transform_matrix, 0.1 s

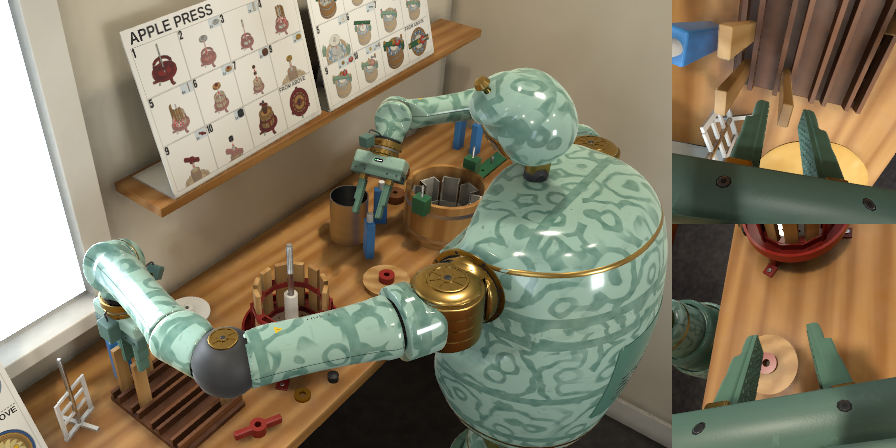R 442 -86 184, -17 64 -75, 96 27 1, 41. L 518 472 141, 0 0 -100, -100 -1 0, 28. Base. Camera -287 916 1057, 51 -63 -59, -77 -63 1
right matrix: -0.205 0.963 -0.172 0.442 0.725 0.268 0.635 -0.086 0.658 0.006 -0.753 0.184; gripper: 0.041
left matrix: 0.009 -1.000 0.003 0.518 -1.000 -0.009 0.003 0.472 -0.003 -0.003 -1.000 0.141; gripper: 0.028
base: 0.000 0.000 0.000

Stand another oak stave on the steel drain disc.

left matrix: 0.000 -1.000 -0.003 0.518 -1.000 0.000 -0.003 0.472 0.003 0.003 -1.000 0.121
